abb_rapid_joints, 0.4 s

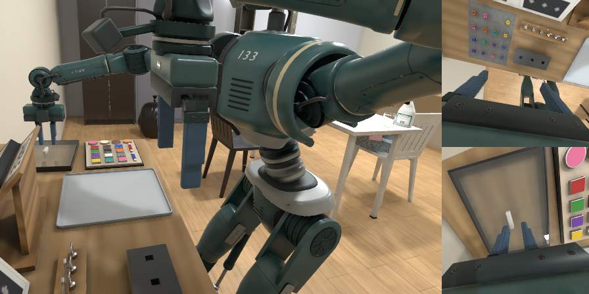R joints 84 48 -101 50 -82 76 -84, 563 -457 62, 0 1 -100, -100 7 0, 26. L joints -20 112 42 122 118 -95 44, 333 316 309, 0 0 -100, 0 -100 0, 110. Torso joints 371. Base. Camera 428 661 455, -38 -86 -34, -92 37 9
T_ROB_R: MoveAbsJ [84.4,48.0,-101.1,49.8,-82.4,76.0,-84.5], vmax, fine, tool0;
T_ROB_R: g_MoveTo 25.7;
T_ROB_L: MoveAbsJ [-20.1,111.7,41.6,121.7,117.8,-95.3,44.5], vmax, fine, tool0;
T_ROB_L: g_MoveTo 110.0;
Set_torso [371.1];
Set_base [0.0,0.0,0.0];

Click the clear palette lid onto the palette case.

T_ROB_R: MoveAbsJ [84.0,45.7,-100.7,45.9,-82.1,76.2,-85.9], vmax, fine, tool0;
